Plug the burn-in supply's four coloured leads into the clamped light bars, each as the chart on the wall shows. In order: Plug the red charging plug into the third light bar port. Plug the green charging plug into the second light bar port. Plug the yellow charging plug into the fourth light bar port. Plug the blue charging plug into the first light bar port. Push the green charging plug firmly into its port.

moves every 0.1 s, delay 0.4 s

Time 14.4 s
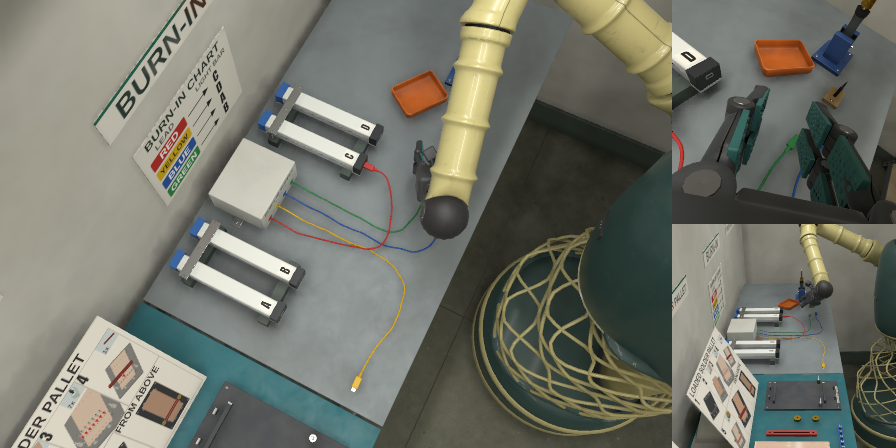C570 R547801396505558581600500494040e577707448

R505514503499517500500e505477448
R505512502499518500500e501486457
R503510502499517501500e499493468
R502508502499513501500e499498479
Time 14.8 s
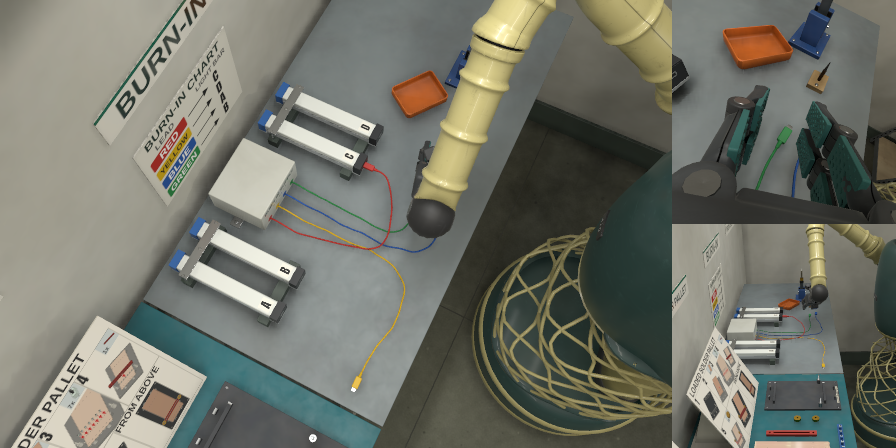C570 R550805397518558580598500478040e581687426

R502506500499509500500e499500487
hold
R500500500500501500500
hold
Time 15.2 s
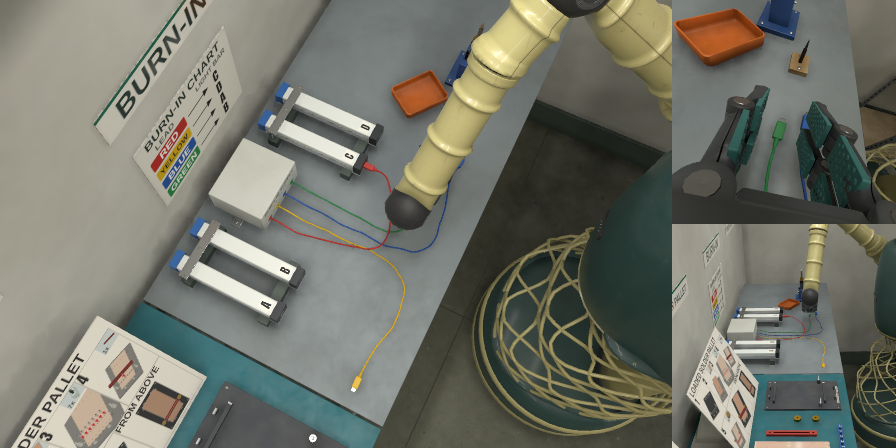C570 R552811399540558571587500451040e582680406

hold
R504505504500500500486e500500498
R507510508e499501496
R507511509e498502496
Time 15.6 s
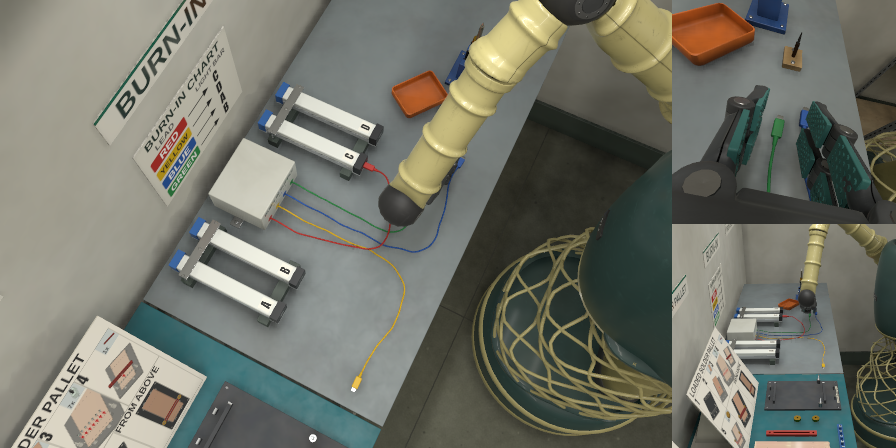C570 R553812399544559568584500446040e582680403

R505510507e498502496
R503508504e498502496
R501506502e498502497
R501503501
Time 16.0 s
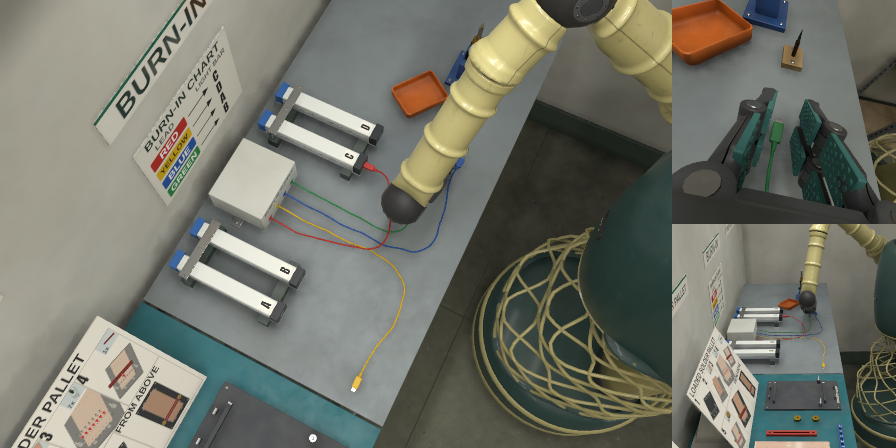C570 R555815401544559568584500446026e582680402

hold
hold
R500501500500500500490
R500501500500500500490
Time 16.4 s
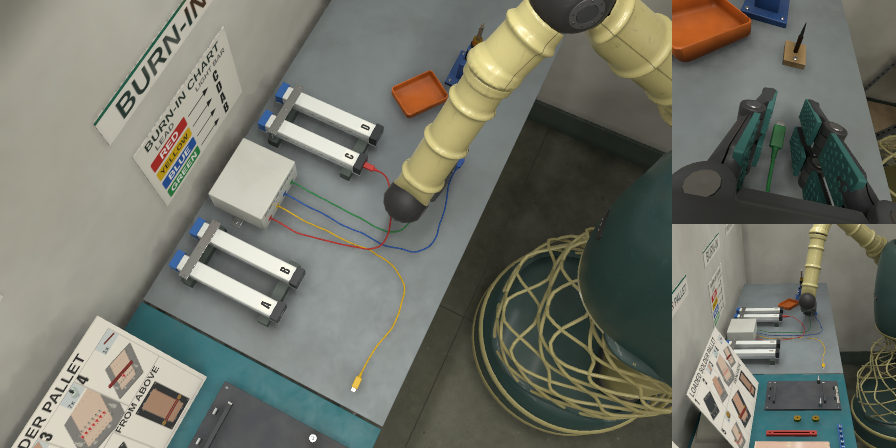C570 R556818403544559568584500446026e581681400

R501501500500500500477
hold
hold
hold
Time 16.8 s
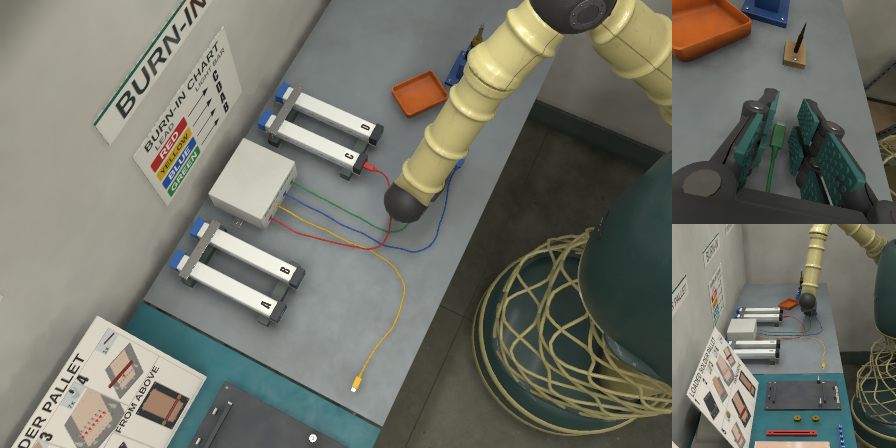C570 R556818403544559568584500446017e581681400

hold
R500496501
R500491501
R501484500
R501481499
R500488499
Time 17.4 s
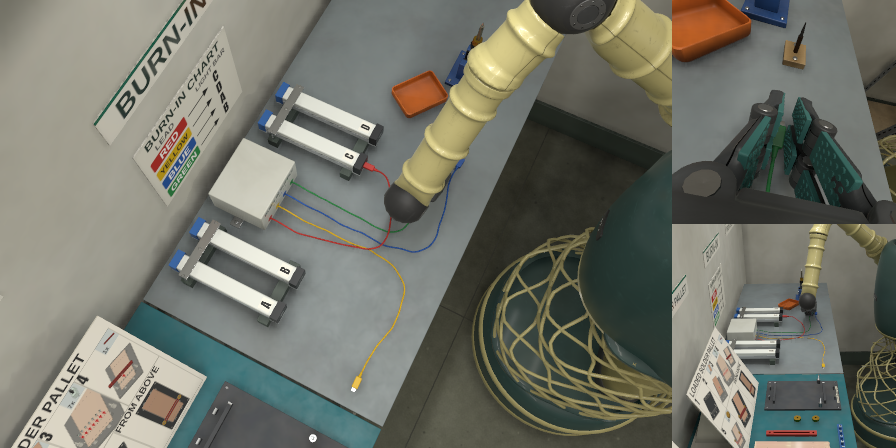C570 R556818403544559568584500446012e581681400

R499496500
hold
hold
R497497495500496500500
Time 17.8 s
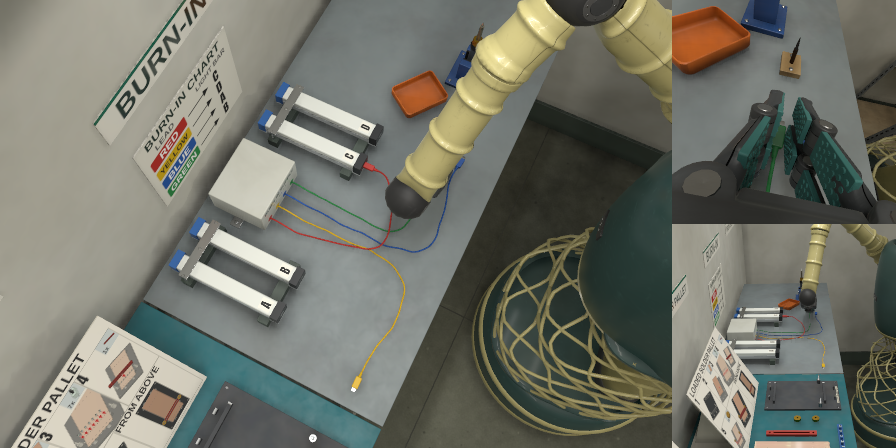C570 R556812403544559568584500446013e584677401

R492493490500491500500
R487489483500486500500
R482488477500483500500
R477487472500482500500
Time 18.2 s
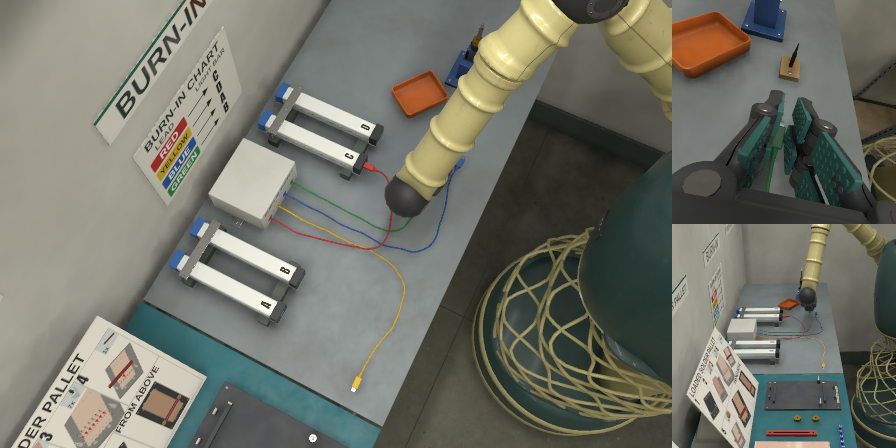C570 R556811403544559568584500446012e585677401

R474488468500482500500e498502493
R473490466500482500500e493507504
R473492467500482500500e494506495
R473493466500482501500e492508496
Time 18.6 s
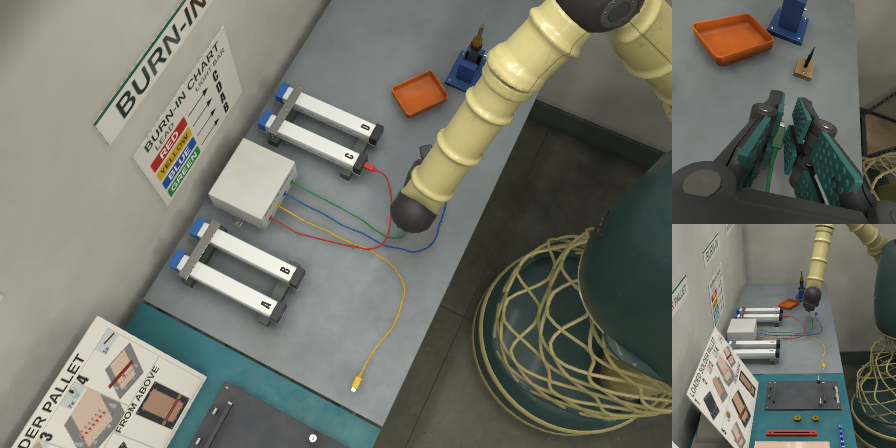C570 R551808397533559574592500460012e587674394

R472494464500482501500e489512501
R471497466500482500500e491510493
R472499466500482500500e489513495
R473498463500482501500e486516502
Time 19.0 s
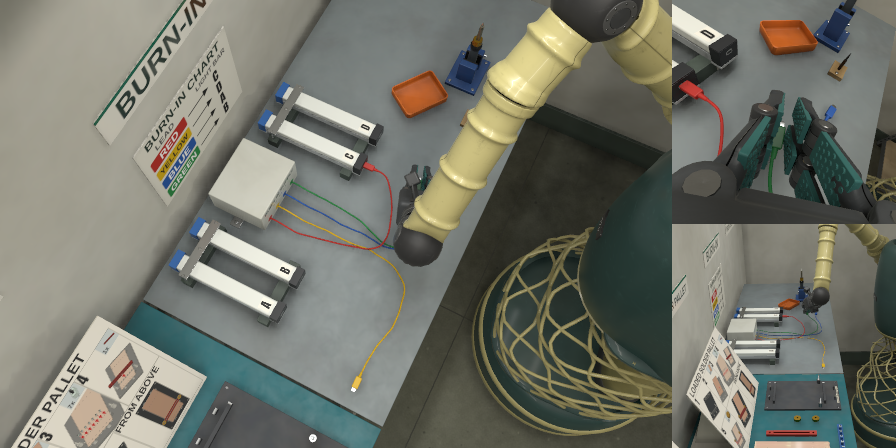C570 R538803381509559580599499490012e585676391

R472499465500482501500e487515499
R471501466500481500500e484519503
R471501465500481500500e484520504
R470502466500482501500e483524507
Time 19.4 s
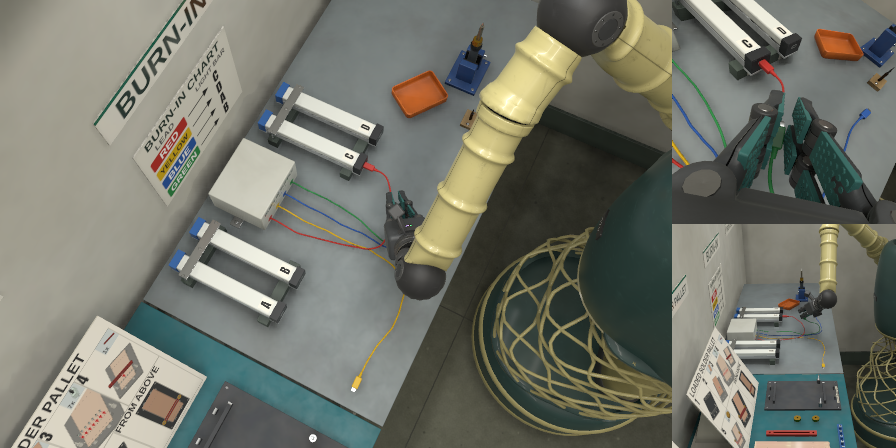C570 R527801368490559580599499513012e581681389

R470503466500482501500e486521503
R470505467499481501500e486522504
R469505468500481501500e485524507
R469506474500481501500e489518504
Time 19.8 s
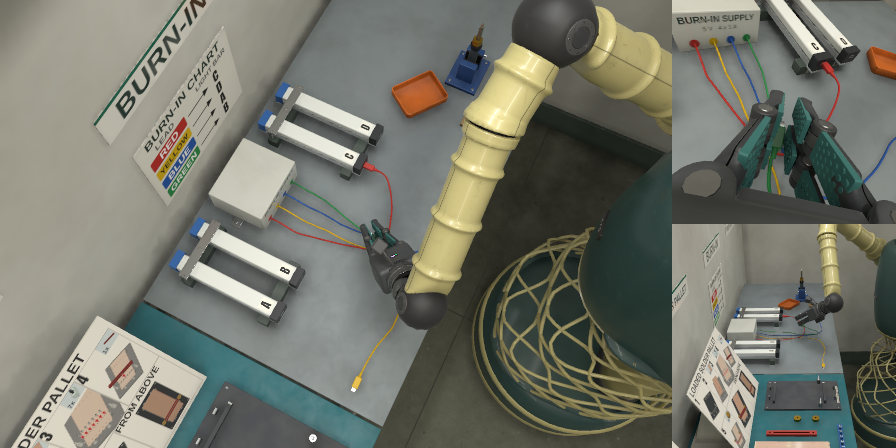C570 R515801351468559574592499540012e574689390

R471508479500481500500
R476509485499481500500
R480510492499482501500
R485509499499485501500
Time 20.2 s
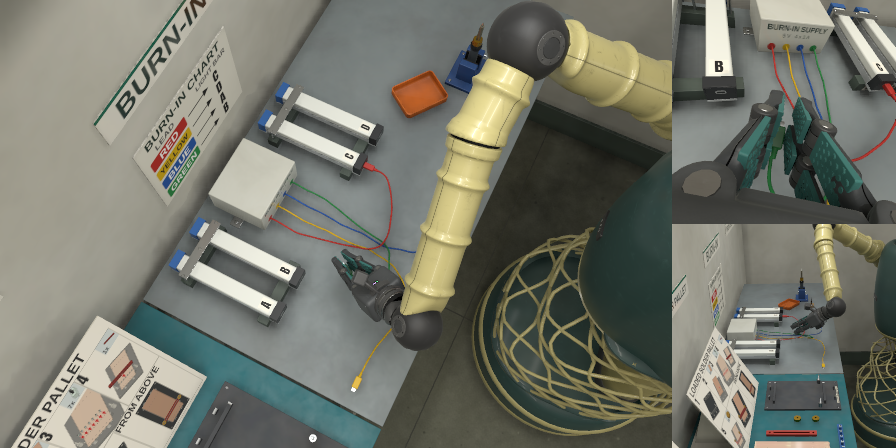C570 R502802336449559563578500563012e567700392

R491507501499489500500
R497504501500494500500
R499501501500498500500
hold
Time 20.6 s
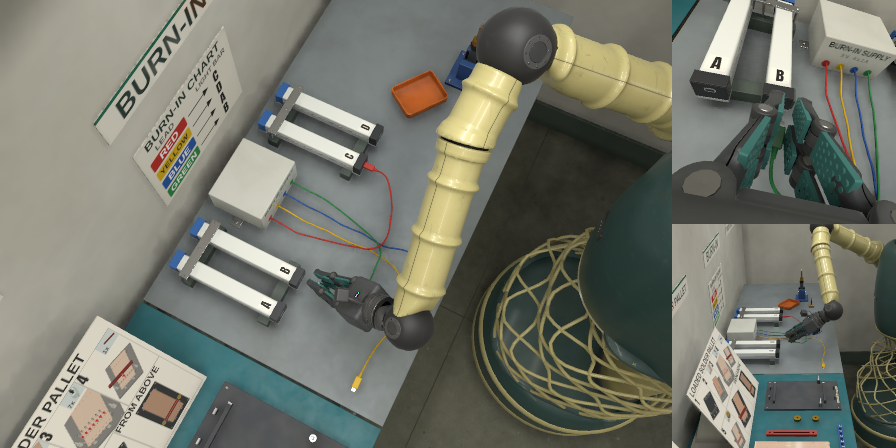C570 R490805327434559547557499582012e565703393

hold
R497502506
R493502510
R492501508
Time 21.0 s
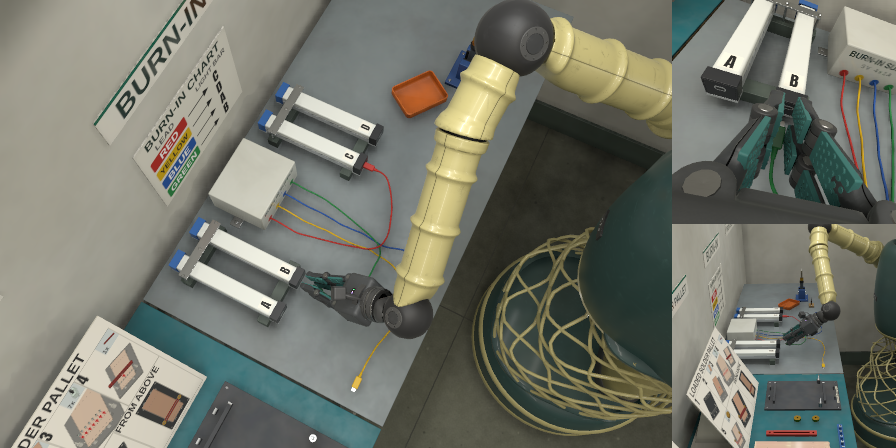C570 R486808327428559537546500589012e565703397

R494500504
R496500502
R497500502
R498500502
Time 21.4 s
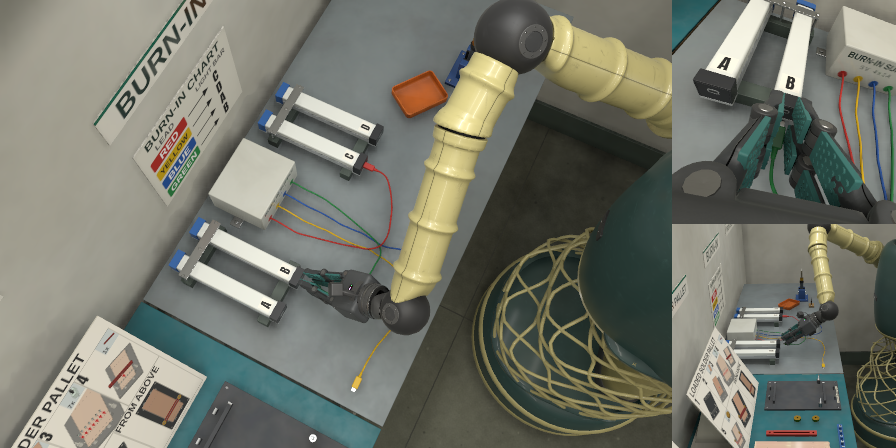C570 R485808330428559537546500589012e565704398

R497500502
R495500503
R492500504
R491500505
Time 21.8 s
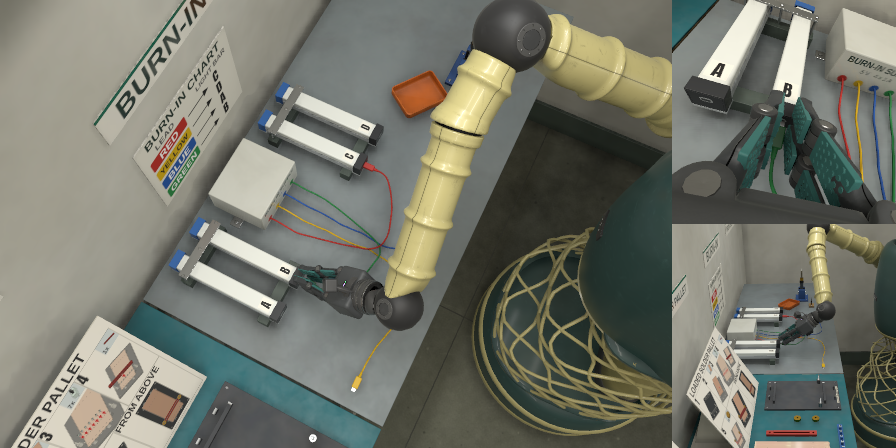C570 R483808331428559537546500589012e565704399

R491500506
R491500506
R493500504
R498500502
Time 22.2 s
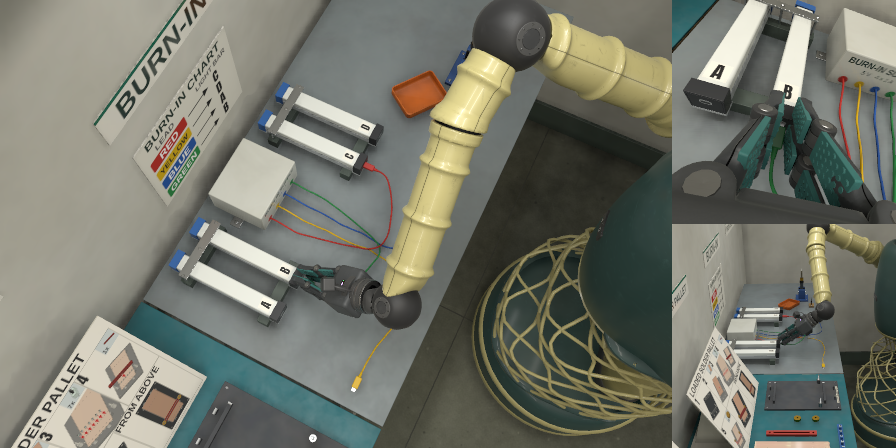C570 R482808331428560537546500589012e564705400

R501501500
R502500500
hold
R501500501
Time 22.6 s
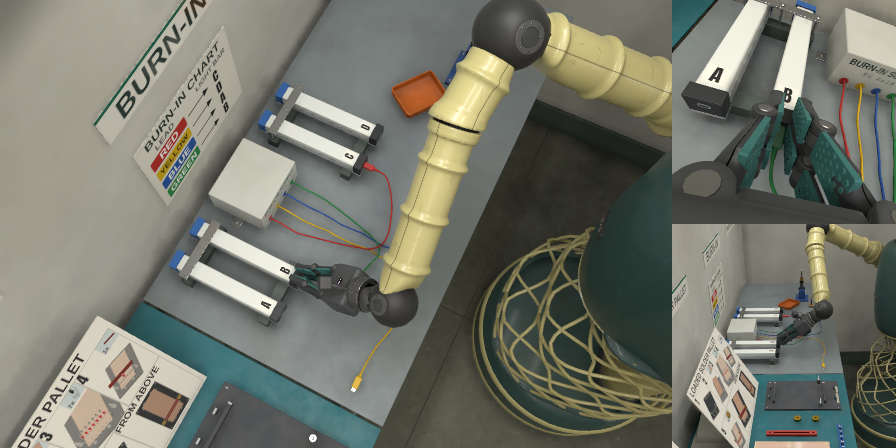C570 R481808332429560536545500589012e564705401

hold
R501500501500501499520
hold
R501500501501500500500
hold
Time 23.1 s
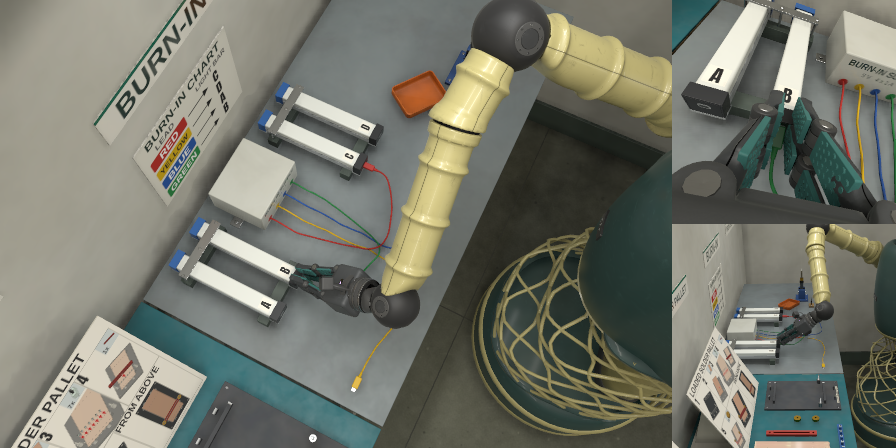C570 R481808332428559537546500589012e564705400

R501499499500500500508
R503497498
R505495497500499500500
R508492494500496500500
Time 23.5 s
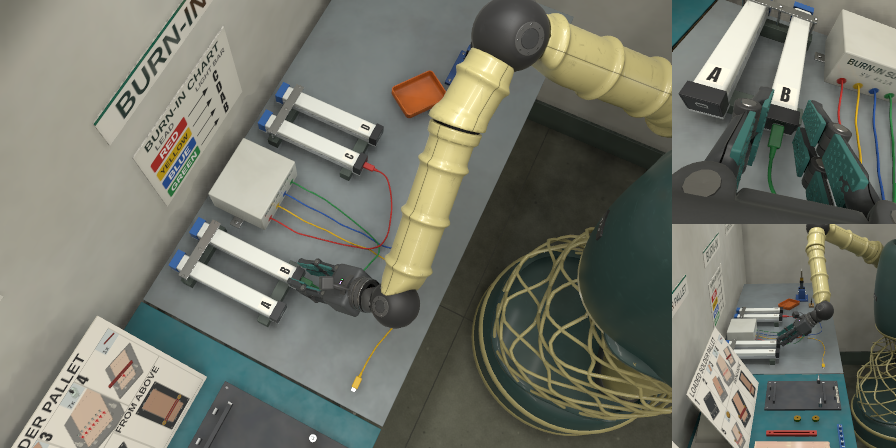C570 R481808332428559537546500589032e564705400

R511490492500491500500
R513488489500486500500
R515488486500483500500
R515489483500482500500e510486514
